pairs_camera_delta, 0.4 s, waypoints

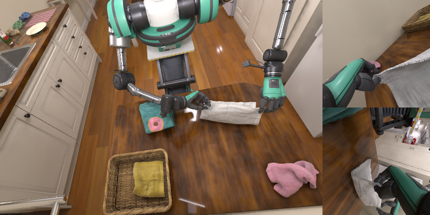R 215 4 769, 88 45 17, 25 -73 64, 0, tips 11 48 121, 20 54 125, 3 58 126, -13 49 122, -28 51 109. L 438 7 681, 12 78 61, 27 -62 74, 0, tips 19 -46 122, 25 -58 126, 4 -50 122, -13 -50 122, -28 -52 110. Base. Camera 1556, -20 -54 -82

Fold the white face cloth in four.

R: position x=+3 y=-9 z=+10 rotation rx=-6.5 ry=+0.4 rz=+1.1 thumb thumb_x=+9 thumb_y=+25 thumb_z=-15 index index_x=-1 index_y=-18 index_z=-8 middle middle_x=+2 middle_y=-13 middle_z=-7 ring ring_x=+0 ring_y=+1 ring_z=+0 little little_x=+0 little_y=+0 little_z=+0 | L: position x=+4 y=-11 z=+11 rotation rx=-4.1 ry=-0.5 rz=+1.4 thumb thumb_x=+1 thumb_y=-27 thumb_z=-16 index index_x=-5 index_y=+21 index_z=-9 middle middle_x=+1 middle_y=+3 middle_z=-2 ring ring_x=+0 ring_y=-1 ring_z=+0 little little_x=+0 little_y=+0 little_z=+0 | base forward=-1 left=+0 turn_left=+0.0
